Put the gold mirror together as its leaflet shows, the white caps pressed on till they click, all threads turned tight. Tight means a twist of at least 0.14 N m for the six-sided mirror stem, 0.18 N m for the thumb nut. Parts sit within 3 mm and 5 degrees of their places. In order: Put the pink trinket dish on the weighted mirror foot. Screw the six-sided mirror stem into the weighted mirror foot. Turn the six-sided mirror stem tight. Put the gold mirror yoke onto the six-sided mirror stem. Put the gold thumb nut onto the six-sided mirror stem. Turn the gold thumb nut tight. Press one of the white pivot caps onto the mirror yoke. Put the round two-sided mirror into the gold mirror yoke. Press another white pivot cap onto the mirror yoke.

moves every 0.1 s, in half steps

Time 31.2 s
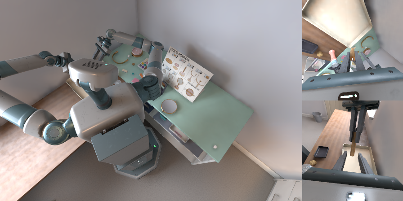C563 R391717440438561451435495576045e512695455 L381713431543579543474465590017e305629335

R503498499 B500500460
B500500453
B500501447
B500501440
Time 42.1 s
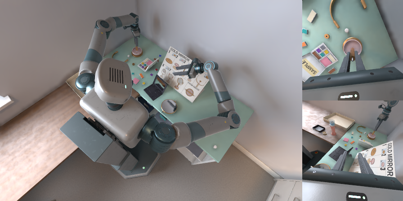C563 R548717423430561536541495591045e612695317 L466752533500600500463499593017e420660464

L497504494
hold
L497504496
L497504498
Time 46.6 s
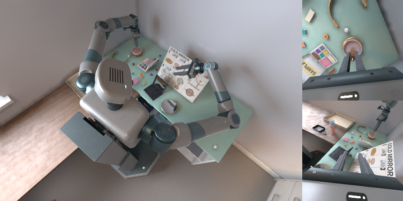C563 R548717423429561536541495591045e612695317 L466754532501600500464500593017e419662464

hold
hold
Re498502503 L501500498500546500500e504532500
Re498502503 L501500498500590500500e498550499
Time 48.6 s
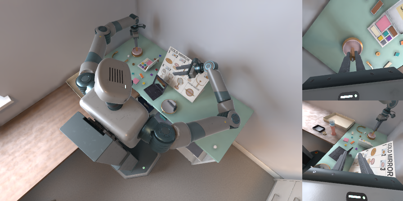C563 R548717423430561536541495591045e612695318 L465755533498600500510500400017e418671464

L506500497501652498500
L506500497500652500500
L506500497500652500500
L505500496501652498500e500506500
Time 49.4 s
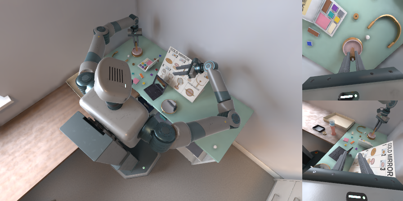C563 R548717423430561536542495591045e612694317 L465755533500600501400500504017e415671464

L503500495500580500500
L503500495500514500511
L503500495500442500500
L500498496500390500500
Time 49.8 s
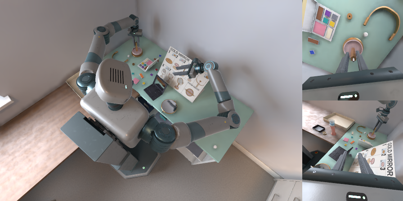C563 R548717423430561536542495591045e612695317 L466755533500600501400500506028e415671464

L499496497498362499500e521502500
L499496497498352499500
L501496498498348499500
L500498496498348499500e518502501
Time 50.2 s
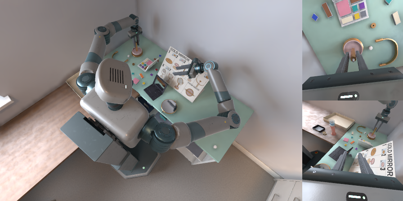C563 R548716423430561536542495591045e612695317 L466755533500600500428500430028e416671464

L499498497500350500500
L499496497500352500500
L497496496500354500500e513500501
L498498495500354500500
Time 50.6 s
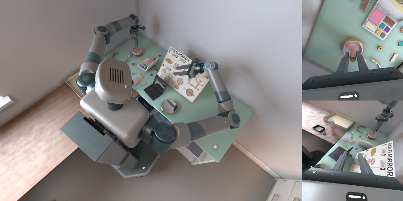C563 R548716423430561536541495591045e612695317 L466755533500600500505500400028e417671464

L497498496500354500500
L499498497500354500500e516498500
L499496497500356500500
L502496497500356500500
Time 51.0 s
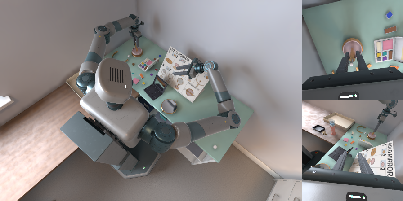C563 R548717423430561536541495591045e612695317 L466755533500600500577500436028e417670464

L500496496500354500500
L500496496500354500500e514496499
L499496497500354500500
L499496497500354500500
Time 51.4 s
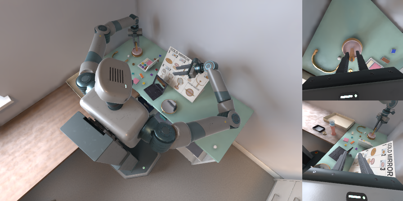C563 R548716423430561536541495591045e612695317 L466755533500600500599500514028e417669464

L499498497500354500500
L499498497500354500500e513502498
L499498497500356500500
L499496497500356500500
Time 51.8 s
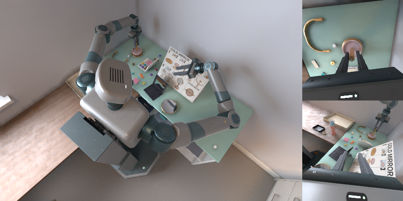C563 R548717423430561536542495591045e612695317 L466755533500600500557500582028e418669464

L500496496500354500500e511496497
L500496496500354500500
L500496496502384501500
L499498497500428500478
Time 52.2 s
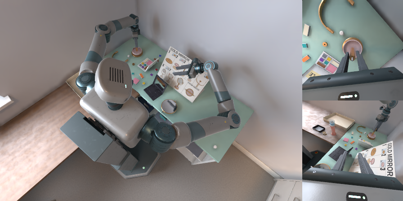C563 R548716423430561536541495591045e612695317 L466755533500600500485500599028e418668464

L499498497500498500500
L499498497501564498500
L499498497501614498500e509506500
L499498497500638500500
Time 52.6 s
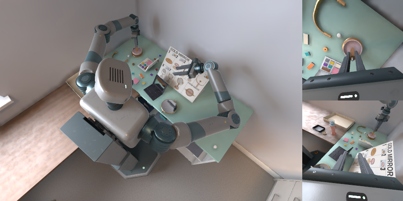C563 R548717423430561536541495591045e612695317 L466755532500600500519500598018e417668464

L499498497500646500500
L498498499500648500500
L498498499500650500500e513506498
L500498500501650498500
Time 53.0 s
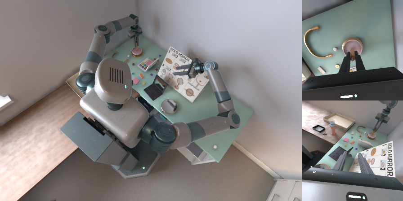C563 R548716423430561536541495591045e612695317 L466755532500600499580500560017e417669464

L500498500501650498500
L502498501501650498500
L502498501503650499500e511506501
L502498501503650499500
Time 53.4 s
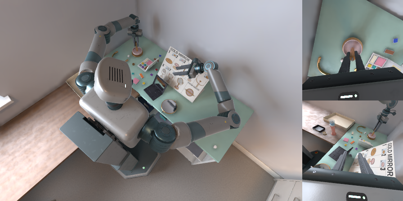C563 R548716423430561536541495591045e612694317 L466755532500600499595500469017e417670464

L500498500503650499500
L499498502500650500500
L499498502500650500500e514510499
L500498500500650500500
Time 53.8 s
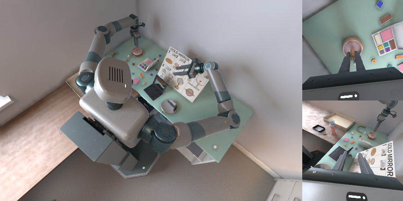C563 R548717423430561536541495591045e612694317 L466755532500600500539500408017e417671464

L501498498501650498500
L501498498500650500500e513506501
L501498498500650500500
L502498497500650500500
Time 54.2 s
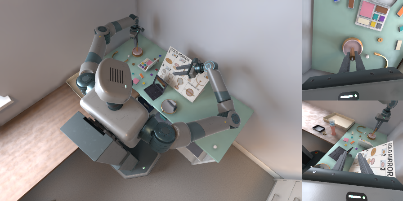C563 R548717423430561536541495591045e612695318 L466755533500600500456500410017e417671464

L500498496500650500500e512504500
L500498496500650500500
L500498496500650500500
L499498493500650500500
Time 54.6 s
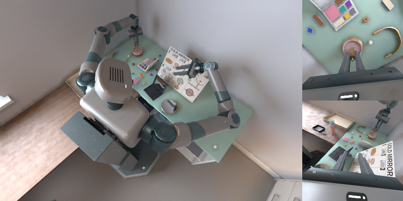C563 R548717423430561536542495591045e612695317 L466755533500600500403500474017e417671464

L499498493500648500500e512506502
L498498492500628500500
L497498494500584500500
hold
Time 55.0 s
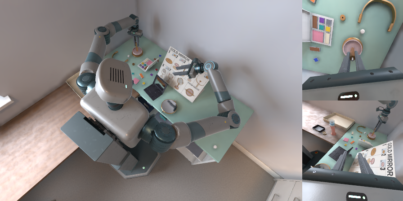C563 R548717423430561536542495591045e612695317 L466755533500600501408500538017e416672464

hold
hold
hold
L499496497500500500500
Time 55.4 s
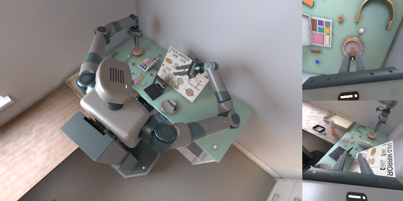C563 R548717423430561536542495591045e612695317 L466755533500600501409500542017e416672464

hold
hold
L497496496
L500496496500500500500
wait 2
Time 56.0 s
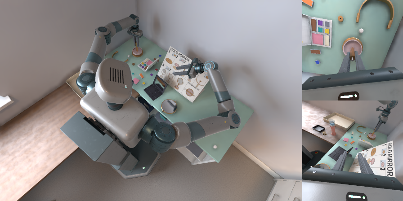C563 R548717423430561536541495591045e612695317 L466755533500600500409500542017e417672464

hold
hold
L496498495500456500511
L494498494500412500500
L494498494500378500500
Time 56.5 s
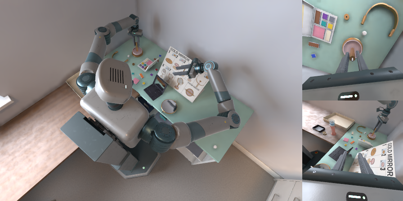C563 R548717423430561536541495591045e612695317 L466755533500600500401500515028e417672464

L496498495500364500500e508500498
L497498496500358500500
L499496497500356500500
L500496496500356500500e513500501
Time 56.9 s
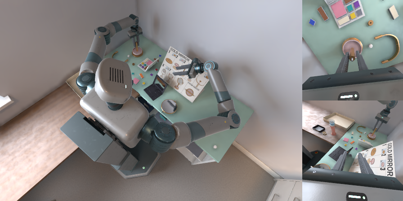C563 R548717423430561536541495591045e612695317 L466755533500600500420500439028e416672464

L500498496500354500500
L499498497500354500500
L499496497500354500500e514496499
L499496497500354500500
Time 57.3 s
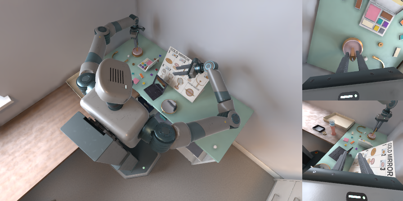C563 R548716423430561536541495591045e612695317 L466755533500600500491500400028e416671464

L500496496500354500500
L500498496500354500500
L497498496500356500500e513498501
L497498496500356500500
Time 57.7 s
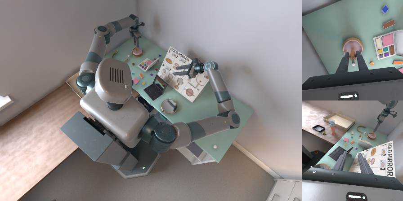C563 R548717423430561536541495591045e612695317 L466755533500600500568500426028e417671464

L499496497500354500500
L500496496500354500500
L500496496500354500500e514498499
L499498497500354500500
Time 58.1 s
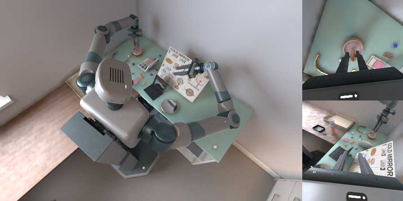C563 R548716423430561536541495591045e612695317 L466755533500600500600500500028e417670464

L499496497500354500500
L499496497500354500500
L499496497500356500500e513498498
L499498497500356500500
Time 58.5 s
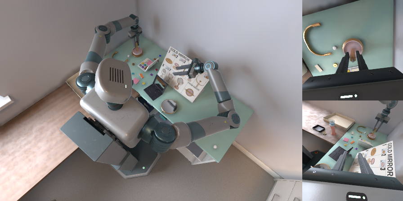C563 R548717423430561536542495591045e612695317 L466755533500600500567500574028e417669464

L499496497500356500500
L500498496500354500500
L500498496500382500500e510500499
Re498502503 L500498496502428501478
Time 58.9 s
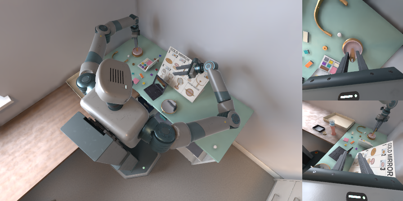C563 R548717423430561536541495591045e612695318 L466756533500600499498501600028e418669464

L499496497502496501500
L499494497501564498500
L499496497501612498500
L500494496500636500500
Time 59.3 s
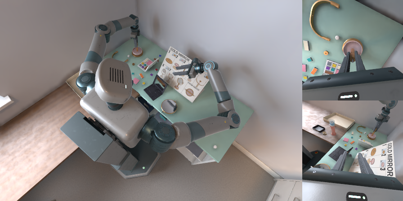C563 R548717423430561536541495591045e612695317 L466756533500600500532500595017e417668464

L500494496500644500500
L500494496500646500500
L500494496500646500500e512510500
L499494493500646500500
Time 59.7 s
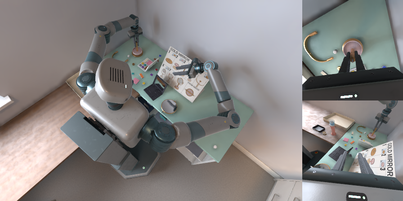C563 R548717423430561536542495591045e612695317 L466756533500600500591500540017e417670464

L499494493500646500500
L498494495500646500500e513506501
L496496495500646500500
L496496495500646500500
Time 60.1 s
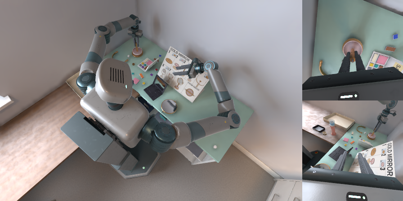C563 R548716423430561536542495591045e612695317 L466756532500600500591500459017e417670464

L497496498500646500500
L496496500502646501500e515506502
L496496500502646501500
L496496500502646501500
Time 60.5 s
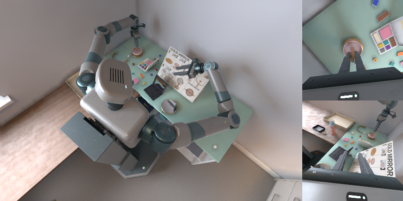C563 R548717423430561536542495591045e612695317 L466756532501600499531499405017e417671464

L495496502502646501500
L495496502502646501500e513506501
L497496501503648499500
L500496500501648498500
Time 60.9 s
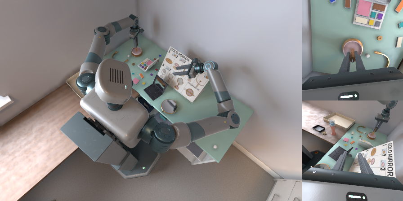C563 R547717423430561536541495591045e612695318 L465756533500600500450500413017e416672464

L503496499500648500500e515502497
L504496497500646500500
L503496499501646498500
L503496499501646498500
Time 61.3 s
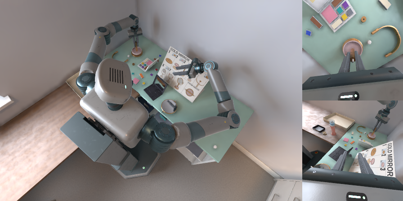C563 R548716423430561536541495591045e612695318 L465756532499600499402499479017e417672464

L504496500501646498500e512504500
L505496498501626498500
L506496497501582498500
L508496498501520498511
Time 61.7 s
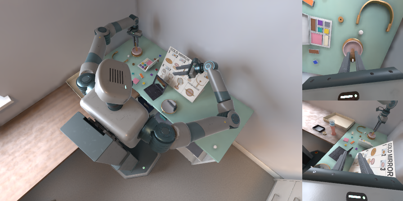C563 R548717423430561536541495591045e612695318 L465756533499600500409499541017e417672464

L508496498502450497500
L505496498501398498500
L499498497501370498500e511502501
L498498495500358500500
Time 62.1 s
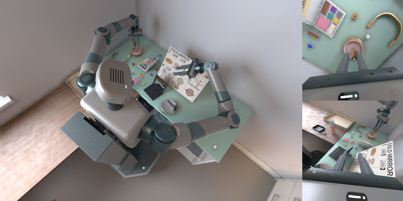C563 R548717423430561536542495591045e612695317 L466756533500600500401500488029e417673464

L500496496500356500500
L500496496500354500500e513500501
L499498497500354500500
L499498497502354501500
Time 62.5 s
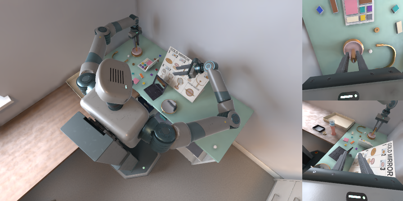C563 R548717423430561536542495591045e612695317 L466756533500600500442500419028e417672464

L497496496500354500500e510496499
L497496496500354500500
L499496497500354500500
L500498496500354500500
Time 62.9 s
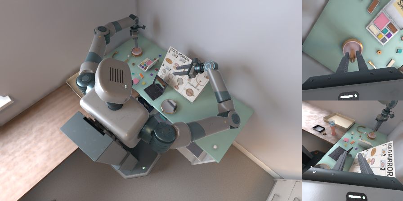C563 R548717423430561536541495591045e612695317 L466755533500600500521500402028e417671464

L500498496500356500500e513500501
L499498497500356500500
L499496497500354500500
L499496497500354500500e516498500
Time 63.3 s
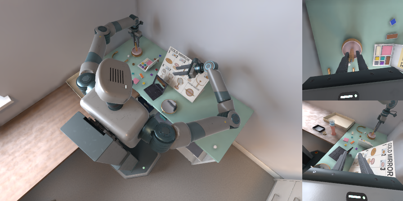C563 R548717423430561536541495591045e612695317 L466756533500600500586500449029e417671464

L498496495500354500500
L500496496500354500500
L500496496500354500500
L500496496500354500500e514498499
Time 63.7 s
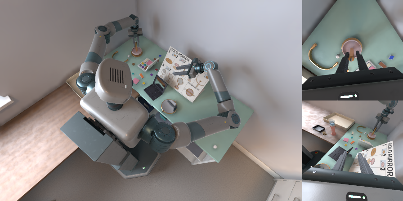C563 R548717423430561536541495591045e612695317 L466756533500600500596500530028e417670464

L500498496500356500500
L499496497500356500500
L499498497500354500500
L499498497500354500500e513500498
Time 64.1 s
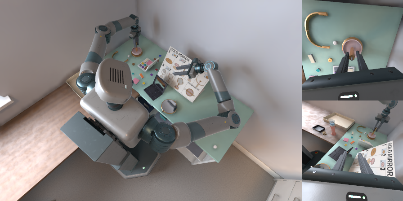C563 R548717423430561536542495591045e612695317 L466756533500600500543501590028e418669464

L500498496501368498500
L499496497501410498500
L499496497500452500500
L499496497
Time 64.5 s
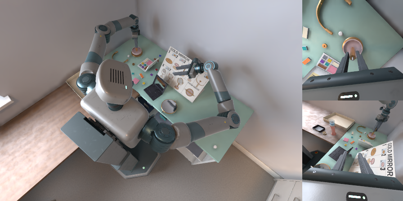C563 R548717423430561536541495591045e612696318 L466756533500600500495500600028e417669464

hold
hold
L495496497
L492496498
L492496498
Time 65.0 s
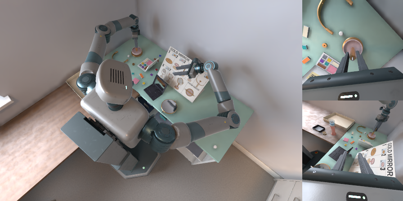C563 R548717423430561536541495591045e612696318 L465756533500600500494500600028e417669464

hold
hold
L497498496500508500478
L497496496502546501500
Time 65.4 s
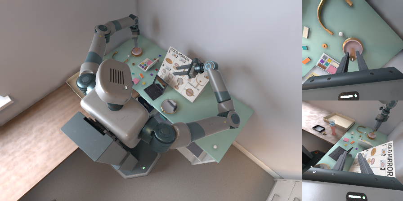C563 R548717423430561536541495591045e612696318 L465756533500600500495500600025e417669464

L497496496502590501500
L497496496500626500500
L497496496500642500500e512504500
L497496496500650500500
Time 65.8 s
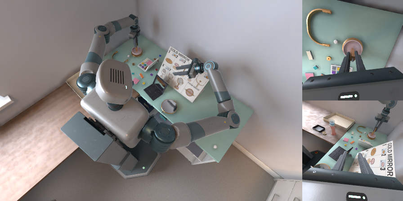C563 R548717423430561536541495591045e612696318 L465756533500600500552500585018e416670464

L499496497502652501500
L499496497502652501500
L499496497502652501500
L499496497501652503500e515508502
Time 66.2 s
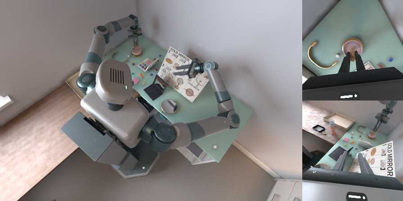C563 R548717423430561536541495591045e612695318 L465756533500600500599500516018e415670464

L499496497501652503500
L499496497502650501500
L501496498502648501500e510502499
L501496498502646501500
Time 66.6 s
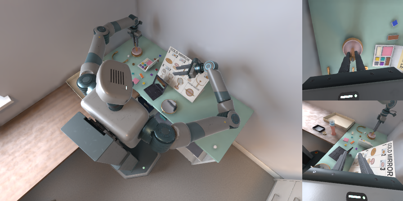C563 R548716423430561536541495591045e612696318 L464756533500600500577500436018e415671464

L501496498502646501500
L501496498502646501500
L501496498502646501500e508504498
L502496497502646501500
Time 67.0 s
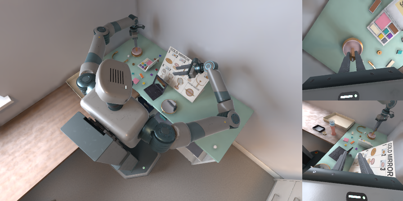C563 R548717423430561536541495591045e612695318 L464756533500600500504500400018e415672464

L502496497502646501500
L502496497502646501500
L502496497502644501500e506504497
L500496496503644499500
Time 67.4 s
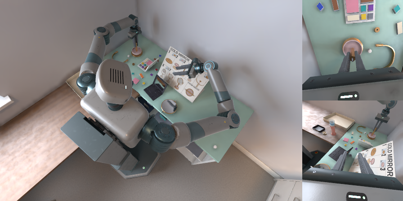C563 R548717423430561536541495591045e612695318 L464756533500600500429500430018e415672464

L500496496500646500500
L501496494500646500500
L500496496500646500500e512504500
L500496496500632500500
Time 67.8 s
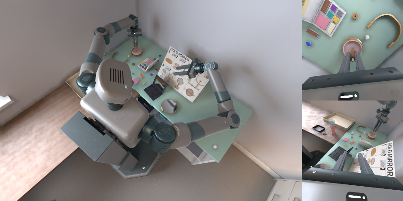C563 R548717423430561536542495591045e612695317 L465756533500600500400500505018e415673464

L500496496500590500500
L500496496500534500511
L500496496500462500500
L500496496500406500500
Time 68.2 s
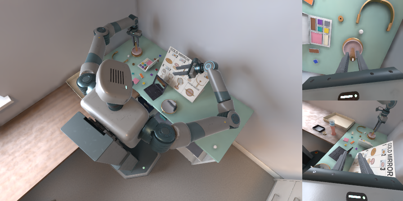C563 R548717423430561536541495591045e612696318 L465756533500600500406500534029e415673464

L499496497500372500500e513498498
L499498497500360500500
L499496497500356500500
L499498497500356500500
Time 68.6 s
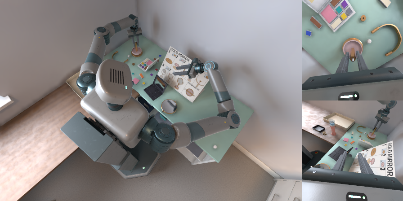C563 R548717423430561536541495591045e612696318 L465756533500600500408500461029e415672464

L499498497500354500500e513500498
L499498497500354500500
L499496497500354500500
L498496495500354500500e512498500
